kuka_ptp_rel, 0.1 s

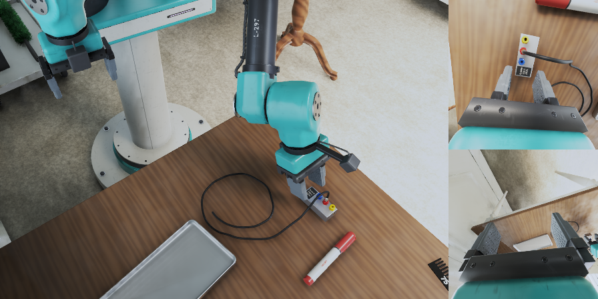R joints -12 23 119 -28 46 33, 529 -224 993, 0 0 -100, 0 100 0, 94. L joints -12 65 74 -50 36 61, 832 100 818, 33 8 -94, 21 -98 0, 40. Camera 1184 -269 1562, -54 28 -79, 46 89 0

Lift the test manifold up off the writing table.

L: PTP_REL {A1 0.20, A2 0.52, A3 -0.44, A4 -0.12, A5 -0.15, A6 -0.04}
